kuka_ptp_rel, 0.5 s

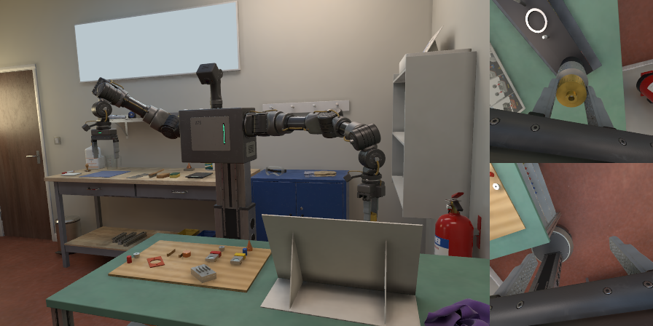R joints 140 46 -130 115 -76 29 151, 454 -364 390, 0 0 -100, 0 -100 0, 110. L joints 98 70 -120 43 -76 19 130, 396 769 178, 0 0 -100, -91 41 0, 39. Torso joints 874. Base. Camera 1714 855 557, -91 -39 -14, -39 92 -4

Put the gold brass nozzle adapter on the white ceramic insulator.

R: PTP_REL {A1 -0.05, A2 -0.10, A3 0.02, A4 -0.08, A5 0.02, A6 0.02, A7 0.02}
L: PTP_REL {A1 -0.54, A2 -0.19, A3 -0.94, A4 0.20, A5 1.24, A6 0.76, A7 -5.23}
L: GRIP(29.4)
